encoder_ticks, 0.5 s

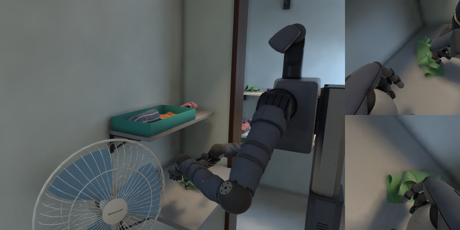R joints 23 10 -64 98 -8 -91 63, 438 -1 797, -6 -12 -99, 100 -6 -5, 33, tips 15 13 124, 16 79 126, 6 44 74, -10 41 66, -21 39 59. L joints 7 51 -30 113 61 -40 -1, 451 170 872, 2 -32 -95, -81 55 -20, 33, tips 15 -13 124, 15 -80 125, 6 -44 75, -10 -40 66, -21 -39 59. Torso joints 764. Base. Camera -77 1109 1419, 52 -83 -21, -85 -53 0
2313,2159,1325,3161,1952,1009,2763,33,15,13,124,16,79,126,6,44,74,-10,41,66,-21,39,59,2127,2623,1703,3333,2747,1588,2034,33,15,-13,124,15,-80,125,6,-44,75,-10,-40,66,-21,-39,59,764,0,0,2048

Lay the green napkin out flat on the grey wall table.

2317,2209,1345,3258,1874,984,2797,31,15,14,124,14,78,126,6,44,74,-10,40,66,-21,38,59,2127,2623,1703,3333,2746,1588,2034,33,15,-13,124,15,-79,125,6,-44,74,-10,-40,66,-21,-39,59,764,0,0,2048
